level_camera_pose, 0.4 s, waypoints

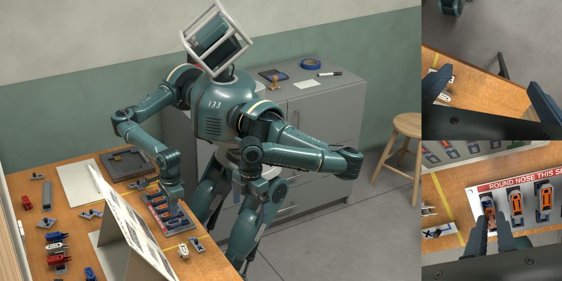R -153 1068 1376, 0 100 1, -45 -1 89, 14. L 94 965 1247, 0 100 0, 62 0 -78, 110. Base. Camera 1942, -1 50 86, 100 2 0
R462767594500600501455499589014 L524741562500600500562500422110 B500500500

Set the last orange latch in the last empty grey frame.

R462771593500600500456500590012
